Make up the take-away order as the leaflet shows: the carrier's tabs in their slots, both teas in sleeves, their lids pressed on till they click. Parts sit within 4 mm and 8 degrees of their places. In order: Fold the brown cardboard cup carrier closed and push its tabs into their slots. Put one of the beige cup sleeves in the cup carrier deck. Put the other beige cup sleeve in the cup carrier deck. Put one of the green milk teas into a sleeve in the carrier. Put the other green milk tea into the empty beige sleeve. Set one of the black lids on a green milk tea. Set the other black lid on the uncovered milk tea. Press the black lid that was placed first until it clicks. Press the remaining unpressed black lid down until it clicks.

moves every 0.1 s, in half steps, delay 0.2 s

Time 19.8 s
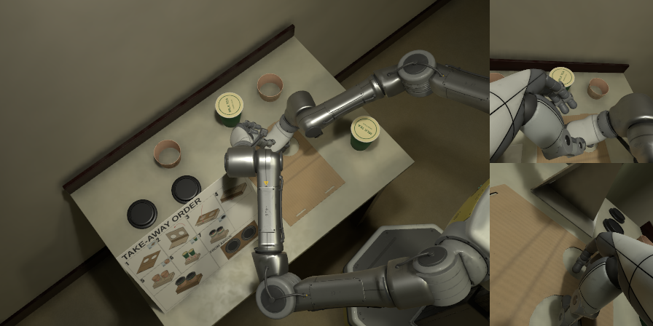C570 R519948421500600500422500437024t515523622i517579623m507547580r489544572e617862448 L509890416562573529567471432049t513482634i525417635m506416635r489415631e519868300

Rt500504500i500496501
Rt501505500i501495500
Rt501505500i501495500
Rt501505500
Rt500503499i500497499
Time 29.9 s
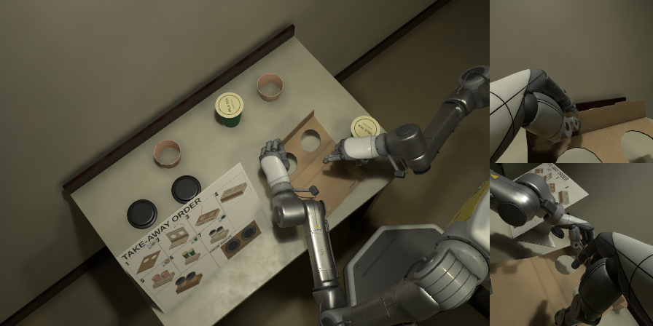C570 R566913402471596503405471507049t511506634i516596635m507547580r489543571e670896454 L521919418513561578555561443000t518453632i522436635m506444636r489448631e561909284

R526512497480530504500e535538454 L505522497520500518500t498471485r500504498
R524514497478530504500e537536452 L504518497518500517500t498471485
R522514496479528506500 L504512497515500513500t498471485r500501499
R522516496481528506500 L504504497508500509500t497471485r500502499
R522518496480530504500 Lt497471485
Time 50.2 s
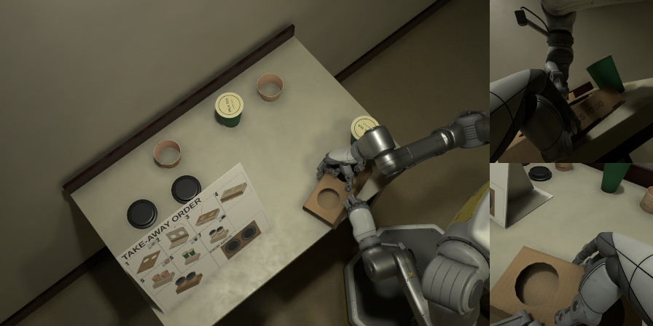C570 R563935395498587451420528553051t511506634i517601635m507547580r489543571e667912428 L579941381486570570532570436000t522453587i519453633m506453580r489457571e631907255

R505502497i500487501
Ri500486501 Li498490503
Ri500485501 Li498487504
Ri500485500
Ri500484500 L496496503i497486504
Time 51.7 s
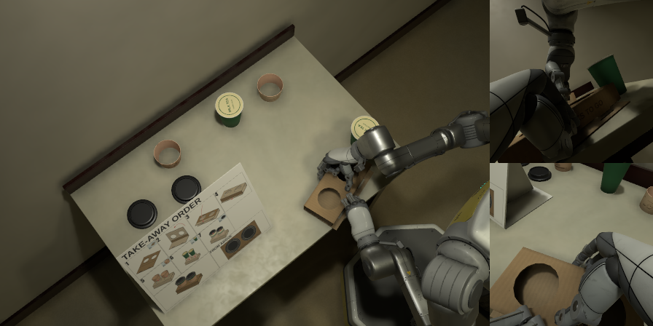C570 R563935395498587451420528553050t511506634i516597635m507547580r489543571e667912428 L578940382486570570532570436000t522453587i519450634m506453580r489457571e629908256

R507502494502500502500 L498504502
R507504493503500504500 L498506502
R507504493503498504500i501483500 L496504503
R509502494503498504500 L496502503
R507502494500500502500i501482500 Li497485503
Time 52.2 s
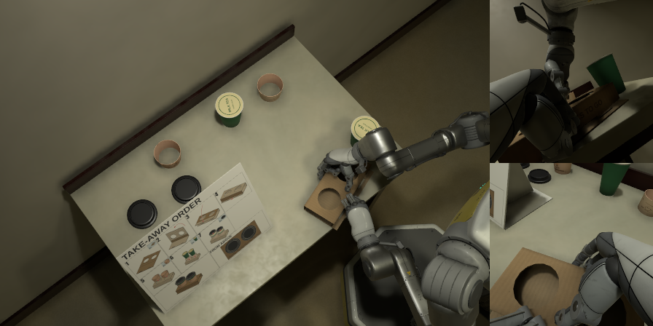C570 R563936395495588453419525554050t511506634i516597635m507547580r489543571e668912427 L578942382486570570532570436000t522453587i519449634m506453580r489457571e630908256

Ri501482500 L498500500
L500500500i498486503
L500500500
R507502494500500500500 L502500500
L502500500
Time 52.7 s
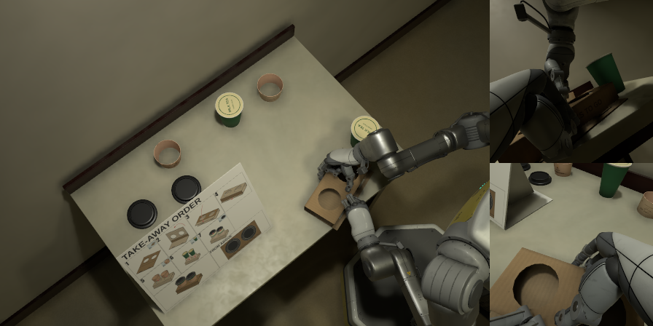C570 R563936395494588453419523554050t511505634i516596635m507547580r489543571e669913427 L578942382486570570532570436000t522453587i519448635m506453580r489457571e630908256

L502500500
R505504495t500502500 L502500500i497487503
R505504495500498502500 L502500500
R505506495t501504501 L502498500
R505510495502500502500 L502498500i498489502
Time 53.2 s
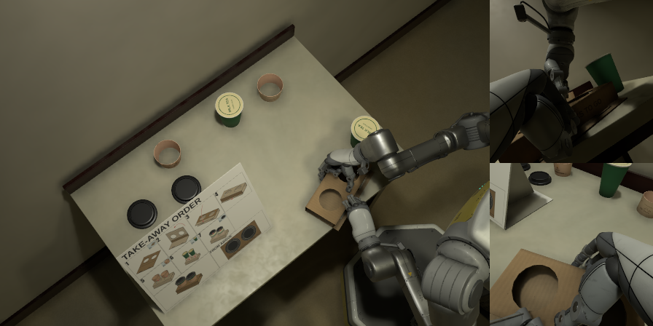C570 R563936395494588454419523554051t511503634i516594636m507547580r489543571e669913427 L579942382486570570532570436000t522453587i518447635m506453580r489457571e631907255

R505514497i501486500 L504498499500500500500i498490502
R507518494503500504500t501507501 L504498499i498491502
R507522496t501504501i501492500 L504498499
R507526496t500504501i500499500m500500499 Li498492502
R505526497i500502500r500501499 Li498493501
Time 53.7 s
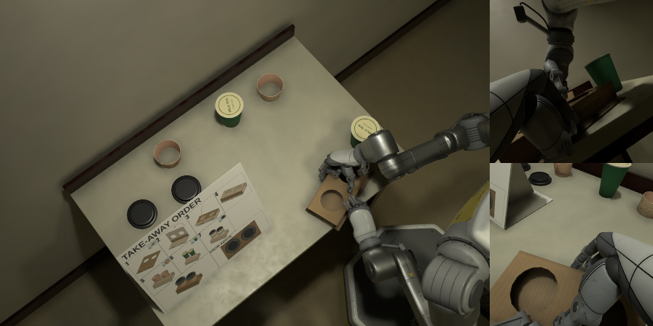C570 R563937394493589454419522554053t510499634i516591636m507547580r489543571e670913427 L580943381486570570532570436000t522453587i518445635m506453580r489457571e631907255

Ri500503500 L498496502
Rt501507501m500500499 Li498490502
Ri500502500 Li497485504
Ri500502500 Li498491503
Li497487503
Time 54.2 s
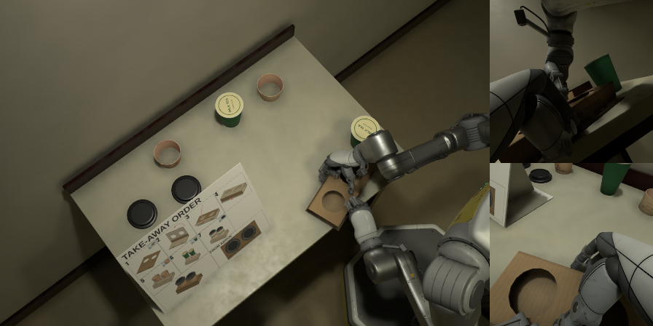C570 R564937394495588453419524554057t510496633i516593636m507547578r489544570e669913427 L580943381486570570532570436000t522453587i519448634m506453580r489457571e632907255

Li499495501
Li498490502
Li499496502
Li498491503
Li499498501
Li500500499
Rt501508501
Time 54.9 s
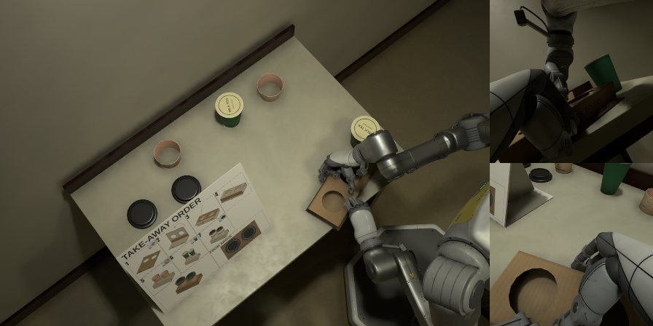C570 R564938394495588453419524553058t510496633i516594636m507547578r489544570e669913427 L580943381486570570532570436000t522453587i518447635m506453580r489457571e632907255

R504512501503500505500 Lr500500501
R503504504500500502500
R501498504500498500500
R498494502500498500500 L500498500i500498501r500500501
R500494502500500500500 L502494500
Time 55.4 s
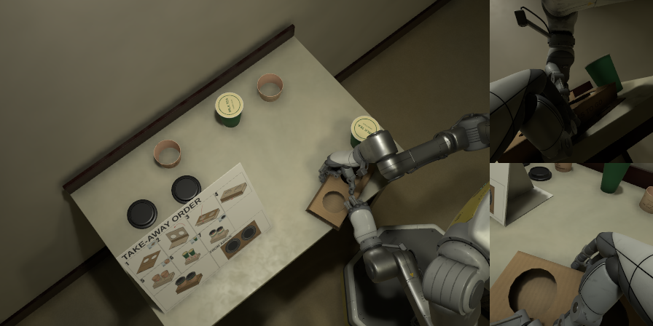C570 R564938394496588452419526554057t510497633i516594636m507547578r489544570e669913426 L580942381486570570532570436000t522453587i519451634m506453580r489457571e632907255

R502492500498500498500 L504490499
R502490500i500497500 L500488500i499497501
R502494500500500500500 L495492503
R502498500 L493496506i499496501r500500499
L491498506i499495502
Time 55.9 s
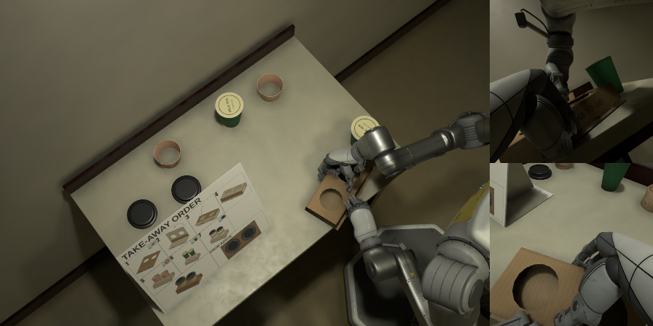C570 R564936394498587450420529553053t511503634i516597635m507547578r489544570e667912427 L580941381486570570532570436000t522453587i519451634m506453580r489457572e631907255

L493498506i499495502
hold
Li498492503
R504500497
Li498490503
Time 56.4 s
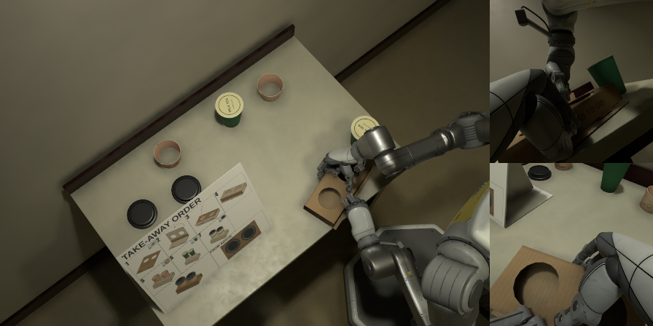C570 R563936395498587451420528553053t511503634i516599635m507547578r489544570e667912427 L578940382486570570532570436000t522453587i519453633m506453580r489457571e630908255

L500502502i498492503
R505502495503500504500 L500506502
R505502495503500505500 L498506500i498492503
R505502497503500504500 L498504500i498490503
Li498489503
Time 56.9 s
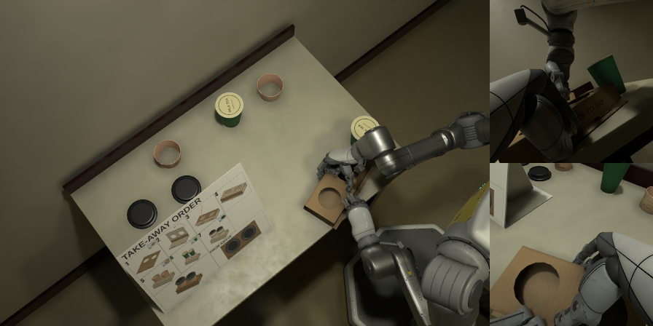C570 R563936395497587452420527553054t511503634i516600635m507547578r489544570e667912427 L578941382486570570532570436000t522453587i519451634m506453580r489457571e630908255

R504500497500500502500 L498500502i498491503
L497500505i498490503
L497498505
L495498503
L493498506
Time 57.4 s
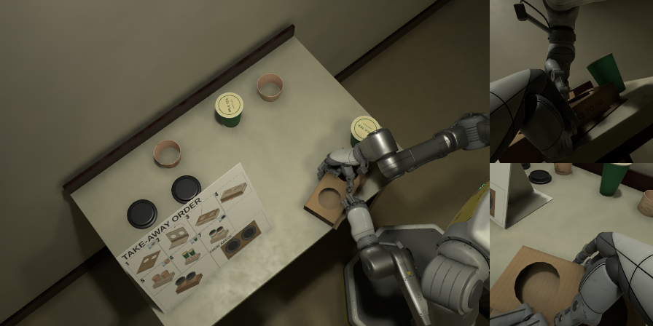C570 R564936395495588453419524554054t511503634i516600635m507547578r489544570e669913427 L578942382486570570532570436000t522453587i519450634m506453580r489457571e629908256

R504502497 Li498489503
L496498503
Li498488503
R504504497 L500498500
R504506497502498502500 L504498499i498487503
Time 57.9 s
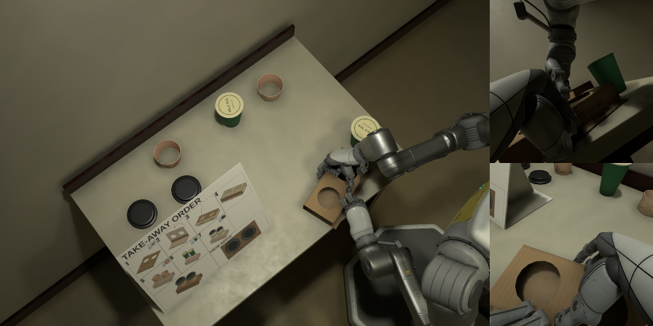C570 R563936395495588453419524554055t511503634i516602635m507547578r489544570e669913427 L577942383486570570532570436000t522453587i519450634m506453580r489457571e629908256

R505508497 L507498496
R505514497503500504500 L509498494
R505518497 L509498494i498489503
R505520497 L507498496
R506522499 L504498499i499493502
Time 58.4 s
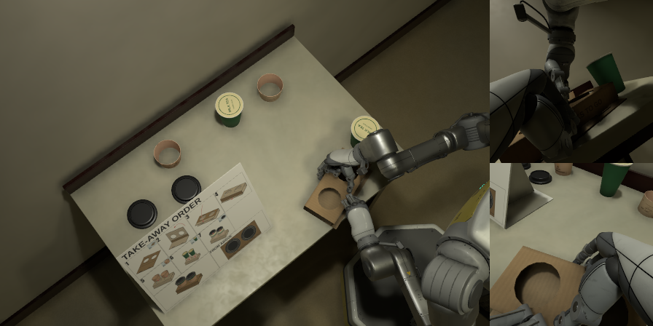C570 R563937394494588454419523554057t510500634i516600635m507547578r489544570e669913427 L578942382486570570532570436000t522453587i518446635m506453580r489457571e630908256

R506522499
Li499493502
hold
Li499493501
Li499496501
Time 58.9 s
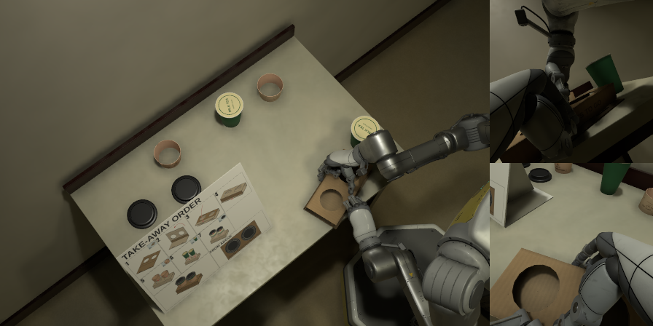C570 R564937394495588453419524554060t510496633i516598635m507547578r489544570e669913426 L580942381486570570532570436000t522453587i518444636m506453580r489457571e631907255

R506514499 Li499497501
R506506499 Li499497501
R504502499e511500506
R504502499
R504500499 Li499499500
R504500499
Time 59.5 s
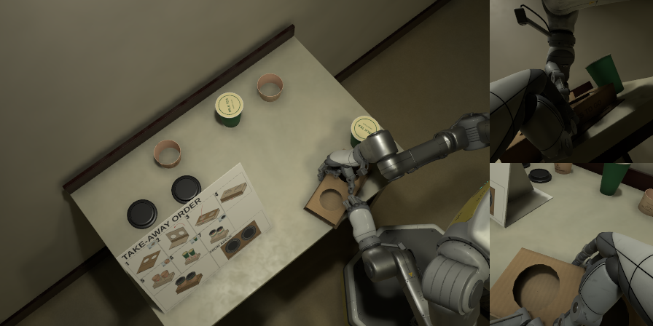C570 R564937394495588453419524554059t510497633i516598635m507547578r489544570e669913427 L579942381486570570532570436000t522453587i518445636m506453580r489457571e631907255

R504498499 Li499500500
Li500501500
R504500499 Li500501500
hold
R502502498
